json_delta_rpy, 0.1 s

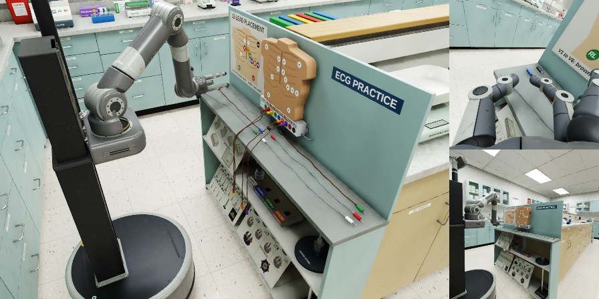R 612 461 853, 63 71 -31, 77 -57 28, 21, tips 0 -23 176, 30 124 157, 0 21 178, -30 125 157. Base. Camera 4 -1159 1580, 33 76 -56, 91 -42 -2

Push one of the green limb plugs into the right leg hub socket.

{"arm": {"position": {"x": -1.1, "y": -1.2, "z": -0.7}, "rotation": {"roll": -0.5, "pitch": -0.5, "yaw": 3.8}}}
